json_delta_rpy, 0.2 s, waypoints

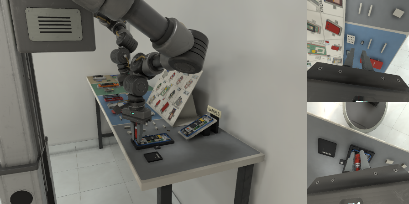R 274 26 41, 0 0 -100, -60 80 0, 15. L 338 348 133, 35 5 -94, -94 1 -35, 22. Base. Camera 106 -773 430, 27 92 -29, 96 -28 0

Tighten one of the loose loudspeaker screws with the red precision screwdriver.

{"right": {"position": {"x": -0.6, "y": -1.0, "z": 1.9}, "rotation": {"roll": 0.0, "pitch": 0.0, "yaw": 25.1}, "grip": 0.00}, "left": {"position": {"x": 0.4, "y": -0.3, "z": 0.2}}, "base": {"forward": 0.0, "left": 0.0, "turn_left": 0.1}}
